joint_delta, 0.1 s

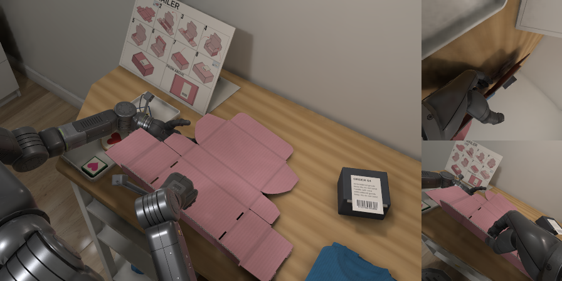R joints 19 45 -34 140 32 -76 52, 353 -112 141, 3 30 -95, 97 23 10, 0, tips 17 38 124, 21 51 125, 5 49 125, -12 46 120, -28 49 109. L joints 33 11 -21 53 103 -57 80, 593 38 80, 28 -86 44, -26 37 89, 78, tips 15 0 124, 21 -93 125, 4 -93 125, -12 -94 122, -27 -91 108. Torso joints 333. Base. Camera -38 -626 1047, 49 46 -74, 68 -73 -1

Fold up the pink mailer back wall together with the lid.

R495493488500476497499500t501531484i498481491m500492495r501497499l500501500 L504483512472510488428501t500500500i500500500m500499500r500500500l500497499 B500500500
